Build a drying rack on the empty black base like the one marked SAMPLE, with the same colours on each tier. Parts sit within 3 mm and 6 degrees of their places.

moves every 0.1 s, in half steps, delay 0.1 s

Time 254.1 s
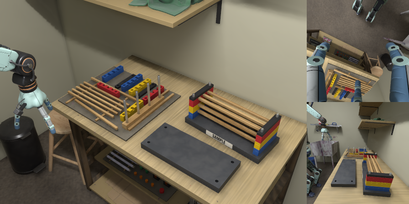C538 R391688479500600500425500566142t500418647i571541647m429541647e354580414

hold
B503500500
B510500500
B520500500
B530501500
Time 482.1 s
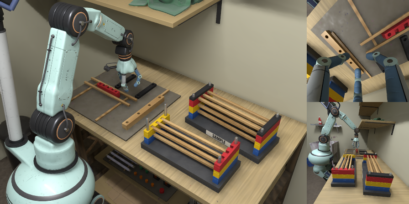C538 R462716574502600499531501595047t500469647i527516646m473516647e429604512

R433528579502526502500
R433528577502526502500
R431530579502526502500
R435530575502526502500
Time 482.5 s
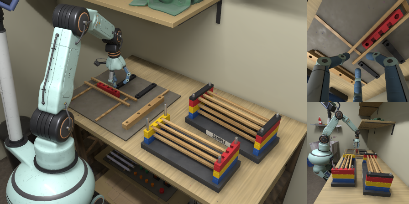C538 R447721591501600499549500587047t500469647i527516646m473516647e427611524

R440530570502524502500
R454528554502518502500
R472522534502512500500
R486512516502506500500
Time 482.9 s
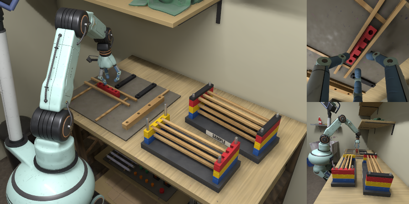C538 R435728605501600499563500578047t500469647i527516646m473516647e424618534

hold
R500500500502500502500
hold
hold
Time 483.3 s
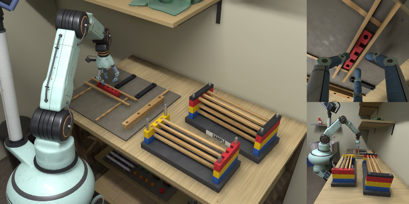C538 R434729606500600500563500577047t500469647i527516646m473516647e424618534

R500516500
R500532500
R502542500
R500542498
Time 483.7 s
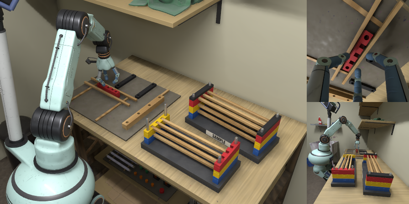C538 R434734606500600500563500578047t500469647i527516646m473516647e424620536

R500536498
R500526498
R500514500
hold
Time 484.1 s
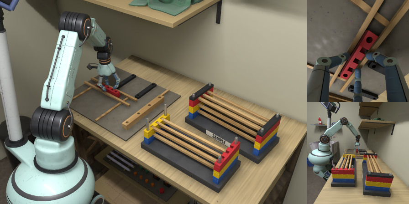C538 R434740606500600500563500578047t500469647i527516646m473516647e425623539

hold
Rt500505500i496497500m504497500
hold
Rt500505500m504497500
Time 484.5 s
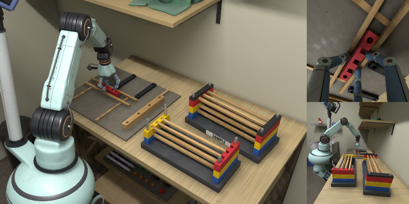C538 R434740606500600500563499578039t500473647i524514646m476514647e425623539

Rt500505500i496498500m504498500
Rt500505500i496498500m504498500
Rt500501500i496498500m504498500
Rt500499500i496497500m500499500
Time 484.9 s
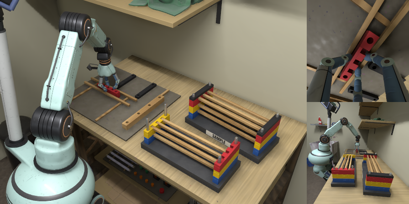C538 R434740606500600500563499578034t500475647i521513647m479513647e425623539

Ri495497500m499500500
Ri495497500
Ri498498499
Rt500506498i497497498m505497498
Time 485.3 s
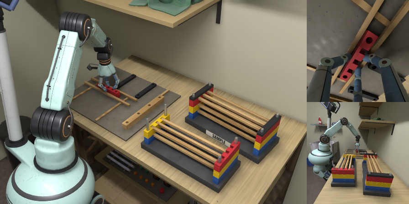C538 R434740606500600500563499578032t500474647i518511647m478513647e425623539

Rt500509497i493495496m510494496
R500498500t500512496i491493495m512493495
R500486500m509494496
R500470500t500511496i493492496m505494498
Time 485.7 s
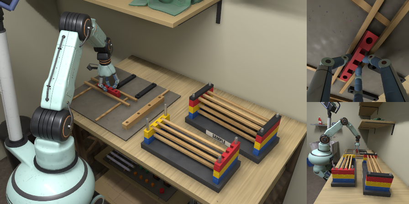C538 R434739606500600500563499578024t500476647i514511645m486511645e425622538

R500460500t500510496i495492497m502494499
R500456500i496491497
R500462500m502493498
R500470502
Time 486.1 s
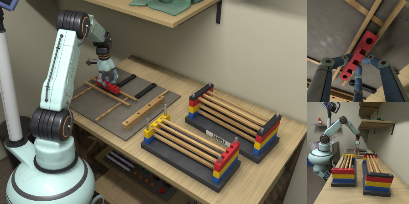C538 R434731606500600501563499577024t500475647i514510645m485511645e424618535

R500486500
Ri493494496m506495496
hold
hold
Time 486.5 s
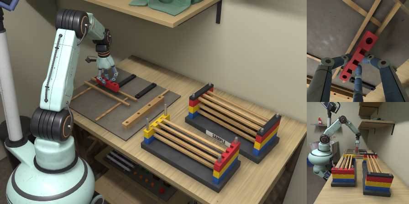C538 R434729606500600500563499578022t500475647i512511645m487511644e424618534

R510486487500510500500
R522474469500520500500
R535470445500532502500
R548470429500544502500
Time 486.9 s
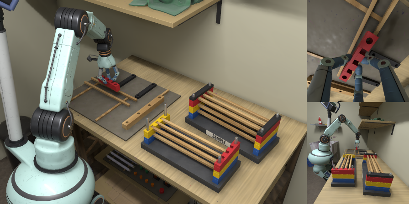C538 R439725599500600501573500568022t500475647i511511644m487511644e425613528

R552470419500550502500
R552472417498550502500
R552472419498550502500i497493498m502494499
R552470419498552500500i498494498m502495499
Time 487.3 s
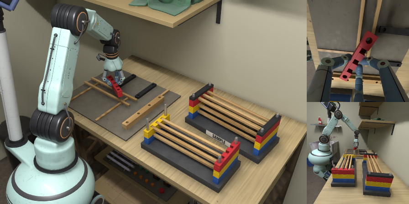C538 R450719582498600501593501537019t500475647i509510643m490510643e427605514

R552466417498552500500
R550466419498550502500
R550466419498550502500
R552466419496548501500
